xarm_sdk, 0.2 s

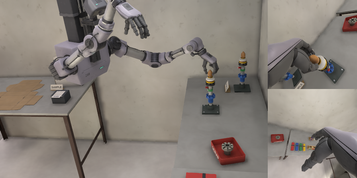R 607 -156 1542, 0 0 -100, 100 0 0, 96, tips 15 -12 123, 26 105 124, 5 106 125, -16 106 122, -40 102 103. L 567 583 1038, 0 0 -100, -99 -11 0, 32, tips 16 -23 124, 23 -70 125, 5 -68 125, -12 -42 56, -28 -40 51. Base. Camera 1480 -1123 1912, -62 65 -44, 76 64 -13
right.set_servo_cartesian([607.2, -155.9, 1541.6, -180.0, 0.0, 90.0])
right.set_gripper_position(850)
right.move_thumb(15.0, -12.0, 123.1)
right.move_index(25.9, 105.4, 124.4)
right.move_middle(5.0, 106.3, 125.3)
right.move_ring(-16.1, 106.2, 121.7)
right.move_little(-39.7, 102.0, 103.2)
left.set_servo_cartesian([567.1, 582.9, 1037.6, 179.7, -0.1, -83.5])
left.set_gripper_position(279)
left.move_thumb(16.0, -22.7, 124.0)
left.move_index(22.6, -70.1, 124.8)
left.move_middle(5.0, -68.4, 124.6)
left.move_ring(-11.7, -42.4, 56.0)
left.move_little(-27.7, -39.8, 51.0)
base.move(0.0, 0.0, 0.0)

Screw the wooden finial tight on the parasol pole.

right.set_servo_cartesian([607.4, -156.0, 1541.6, -180.0, 0.0, 90.0])
left.set_servo_cartesian([567.8, 582.2, 1037.6, 180.2, 0.0, -58.0])
left.set_gripper_position(287)
left.move_thumb(16.0, -22.2, 124.0)
left.move_index(22.6, -71.1, 124.8)
left.move_middle(5.0, -71.4, 124.6)
left.move_ring(-11.7, -40.4, 60.0)
left.move_little(-27.7, -38.8, 55.0)
